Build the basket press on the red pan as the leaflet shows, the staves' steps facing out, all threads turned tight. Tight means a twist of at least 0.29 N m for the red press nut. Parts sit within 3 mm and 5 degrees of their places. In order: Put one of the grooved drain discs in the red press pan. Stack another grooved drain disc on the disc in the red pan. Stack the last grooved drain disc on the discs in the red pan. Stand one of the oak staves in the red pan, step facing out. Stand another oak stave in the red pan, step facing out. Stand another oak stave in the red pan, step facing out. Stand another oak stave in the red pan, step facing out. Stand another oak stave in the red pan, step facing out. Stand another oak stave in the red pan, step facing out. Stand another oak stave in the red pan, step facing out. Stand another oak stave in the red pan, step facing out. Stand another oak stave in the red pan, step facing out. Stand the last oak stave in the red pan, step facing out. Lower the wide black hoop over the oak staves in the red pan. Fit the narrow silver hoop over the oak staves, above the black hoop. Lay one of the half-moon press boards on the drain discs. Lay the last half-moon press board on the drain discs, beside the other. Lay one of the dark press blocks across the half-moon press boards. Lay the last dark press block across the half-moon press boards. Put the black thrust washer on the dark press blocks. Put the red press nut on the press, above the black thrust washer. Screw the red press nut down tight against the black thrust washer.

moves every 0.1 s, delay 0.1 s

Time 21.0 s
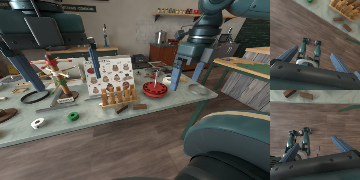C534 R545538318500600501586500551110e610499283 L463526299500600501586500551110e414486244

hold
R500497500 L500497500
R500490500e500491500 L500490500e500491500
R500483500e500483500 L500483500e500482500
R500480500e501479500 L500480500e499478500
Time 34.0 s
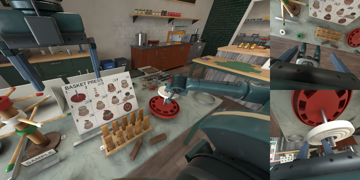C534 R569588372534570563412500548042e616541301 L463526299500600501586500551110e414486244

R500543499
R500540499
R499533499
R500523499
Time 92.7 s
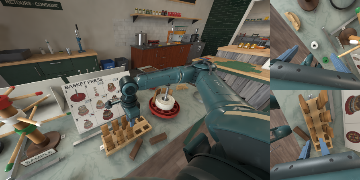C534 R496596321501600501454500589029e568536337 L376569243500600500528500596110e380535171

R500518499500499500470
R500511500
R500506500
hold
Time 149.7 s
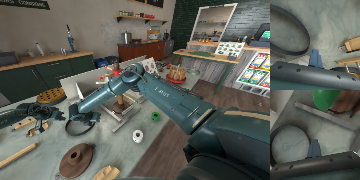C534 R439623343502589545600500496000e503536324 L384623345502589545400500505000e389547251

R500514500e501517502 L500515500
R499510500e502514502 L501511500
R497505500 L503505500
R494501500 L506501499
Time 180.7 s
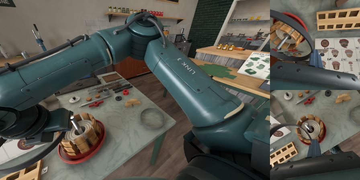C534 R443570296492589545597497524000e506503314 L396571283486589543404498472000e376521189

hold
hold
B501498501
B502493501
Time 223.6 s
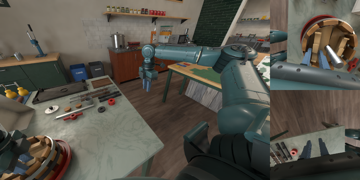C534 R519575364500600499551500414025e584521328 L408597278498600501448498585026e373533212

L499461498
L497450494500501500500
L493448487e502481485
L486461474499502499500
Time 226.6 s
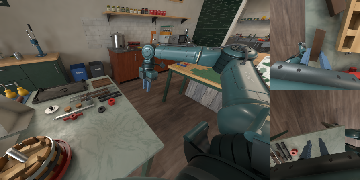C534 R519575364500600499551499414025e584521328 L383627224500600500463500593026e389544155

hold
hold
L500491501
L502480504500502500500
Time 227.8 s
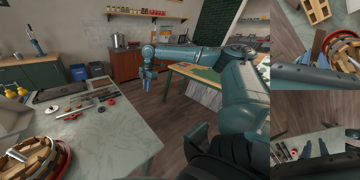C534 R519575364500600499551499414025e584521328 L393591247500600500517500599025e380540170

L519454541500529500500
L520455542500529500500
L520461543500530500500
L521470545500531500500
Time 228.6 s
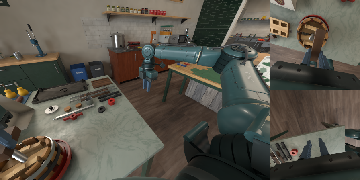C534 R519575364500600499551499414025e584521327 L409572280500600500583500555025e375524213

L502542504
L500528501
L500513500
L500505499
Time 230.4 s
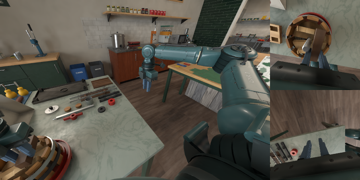C534 R519575364500600499551499414025e585521328 L408589281500600500586500551025e374532214

hold
hold
L500500499
L499500498
L499501498
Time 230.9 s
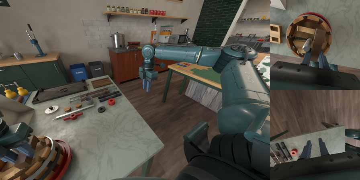C534 R519575364500600499551499414025e584521328 L408589280500600500586500551025e374532214

L500503499
L500505500
L500507500
L500500500
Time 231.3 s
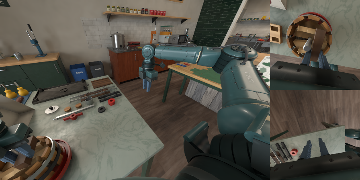C534 R519575364500600499551499414025e584521328 L408589280500600500586500551025e374532214

hold
hold
hold
hold
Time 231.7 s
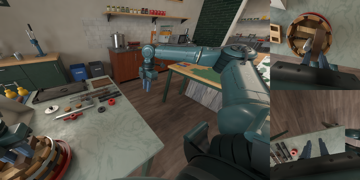C534 R519575364500600499551499414025e584521328 L408589280500600500586500551025e374532214

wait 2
L501500500501499500500
L501501501
L501503501
L501505501
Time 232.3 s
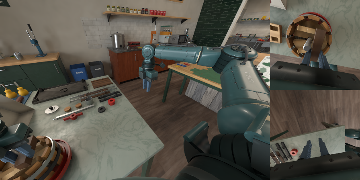C534 R519575364500600499551499414025e584521328 L408589280500600501586500552025e374532214

L501507501
L500500500
hold
hold
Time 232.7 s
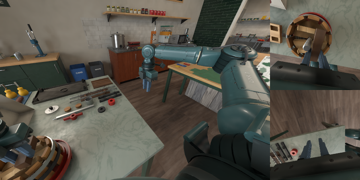C534 R519575364500600499551499414025e584521327 L408589280500600501586500552025e374532214

hold
hold
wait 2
L498500500499501500500
L498501499
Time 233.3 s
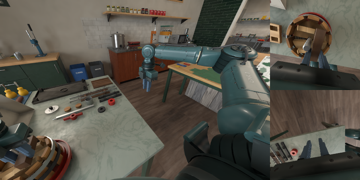C534 R519575364500600499551499414025e584521328 L408589280500600501586499552025e374532214

L499503500
L499505500
L499507500
L499500500
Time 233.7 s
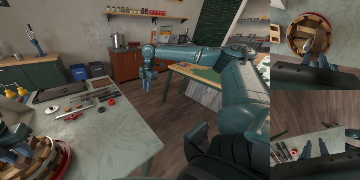C534 R519575364500600499551499414025e584521328 L408589280500600500586500551025e374533214

hold
hold
hold
hold
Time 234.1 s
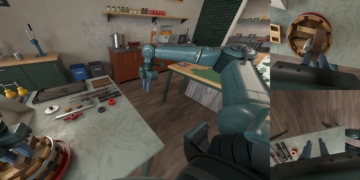C534 R519575364500600499551499414025e584521328 L408589280500600500586500551025e374533214

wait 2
L501500501
L502500502
L502501502
L501503501
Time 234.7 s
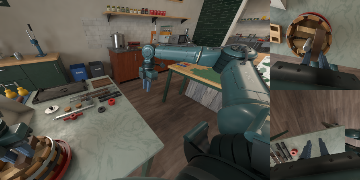C534 R519575364500600499551499414025e584521328 L408589281500600500586500551025e374532214

L500506500
L500508500
L500500500
hold
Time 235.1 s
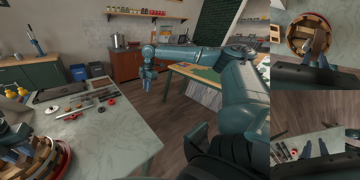C534 R519575364500600499551499414025e584521328 L408589281500600500586500551025e374533215

hold
hold
hold
hold
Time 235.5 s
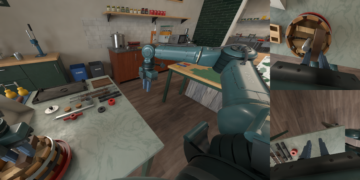C534 R519575364500600499551499414025e584521328 L409589281500600500586500551025e374533214

R495500495500494500500 L500490500
R489500490499487500500 L500478500
R481499482499477500500 L500461501
R474499475498468499500 L499449500
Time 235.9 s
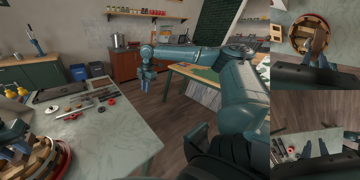C534 R516575361500600499562499421025e583521328 L409583281500600500586500551025e374531214

R467500469498459499500e478493508 L495444493500497501500
R462501465498453499497e471491509 L487450484500493500500
R460500462498451498500e466493510 L474469470500488500500
R460500462498451498500e462493509 L462490457499483500500
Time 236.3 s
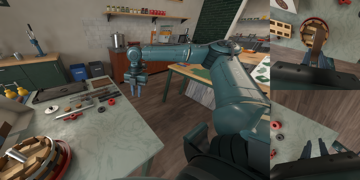C534 R502575348504600498596496472022e574518331 L405561276500600501582500557025e375524211

R460500462498450498500e459493507 L457507451499481500500
R460500463499450498500e456493505 L457516451500481500500
R460501464499450497500 L460519453500481501500
R460501465500451497500 L464518458499483501500
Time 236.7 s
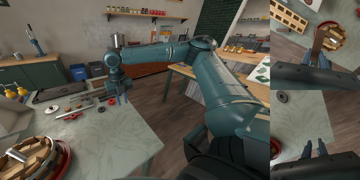C534 R486575334508600500593492536022e557515334 L389563258500600501566499575025e375530188

R459500465501450498500 L473515468499488500500
R459500464501450499500e452498494 L482510480500492500500
R459500464501450499500e452497490 L491504491
R458501465502450499500e453498487 L497501497
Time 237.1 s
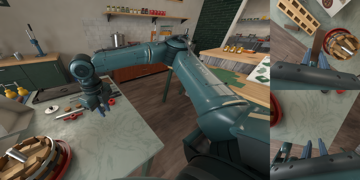C534 R469575318510599508544488589022e536515334 L377570244500600500551500586025e379537173

R458501465502450499500
R458501465502451499500
R463500469502457500500
R469500474502465501500
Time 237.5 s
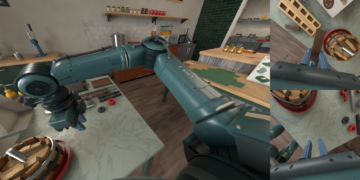C534 R449575301502599517466485593022e517515327 L377570243500600500550500587025e379537172

R478501481501475501500e482500489
R486501488501483500500
R494500494
R498499498500497501500
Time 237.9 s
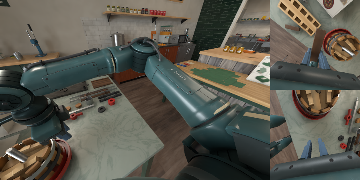C534 R441575294496598518437483576022e508516323 L377570243500600500550500587025e379537172

R500500500
hold
hold
B500503500
B500509500
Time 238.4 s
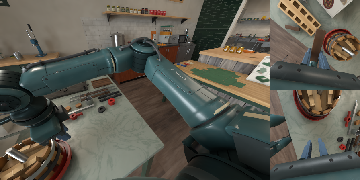C534 R441575294495598518436483575022e508516322 L377570243500600500550500587025e379537172

B500516501
B500522501
B500527501
B500531501
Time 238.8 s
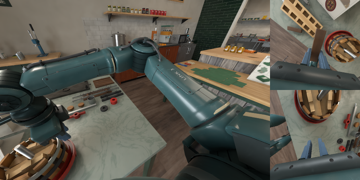C534 R441575294495598518436483575022e508516323 L377570243500600500550500587025e379537172

L500500500 B500534501
B500535501
B500536501
B500534501
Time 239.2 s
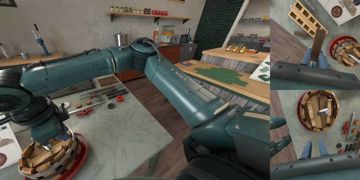C534 R441575294495598518436483575022e508516323 L377570243500600500550500587025e379537172

B500531501
B500527501
B500523500
B500518500
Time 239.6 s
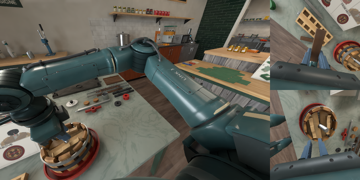C534 R441575294495598518436483575022e508516323 L377570243500600500550500587025e379537172

B500511500
hold
hold
hold
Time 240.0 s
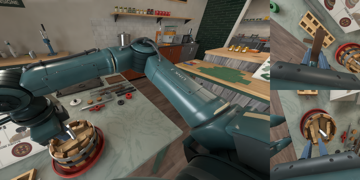C534 R441575294495598518436483575022e508516323 L377570243500600500550500587025e379537172

hold
hold
hold
hold
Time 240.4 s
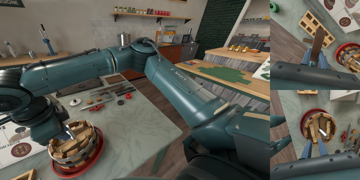C534 R441575294495598518436483575022e508516323 L377570243500600500550500587025e379537172

R501505501
R503512501
R504521502
R504527502500501500500
R502525501
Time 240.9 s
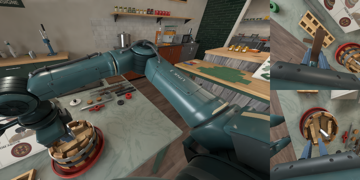C534 R441580294495598518436483575022e508518324 L377570243500600500550500587025e379537172

R501517500
R500508499
R500503500
hold
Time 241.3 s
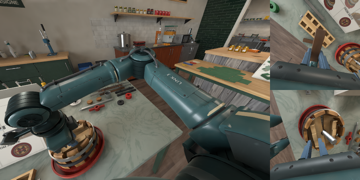C534 R442588295495598518437483576022e507522325 L377570243500600500550500587025e379537172

R500500500
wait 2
R498505500
R496510501501500501500
R497513502
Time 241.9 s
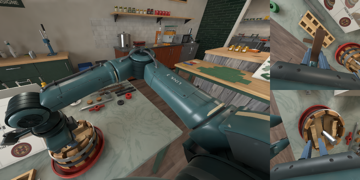C534 R442588295495598518437483576022e507523324 L377570243500600500550500587025e379537172

R498513502500500501500
R499512502
R500510502500500500478e499503500
R500507502
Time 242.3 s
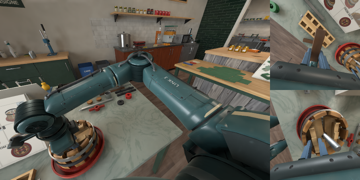C534 R441594295494598519437482576022e506526325 L377570243500600500550500587025e379537172

hold
hold
R500502500
hold
hold
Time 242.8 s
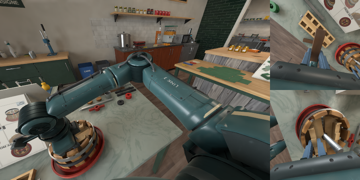C534 R441596296494598519437481575015e506526325 L377570243500600500550500587025e379537172

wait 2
R499499500497501500500
R499497500495503499500
R498496501493505498500
R498495501493506498500
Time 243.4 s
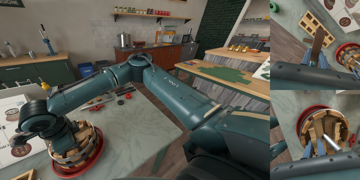C534 R440595296495599516439484577015e506527325 L377570243500600500550500587025e379537172

R497495500493506498500
R497495500493506499500
R498496500493506499500
R498496501494505499500
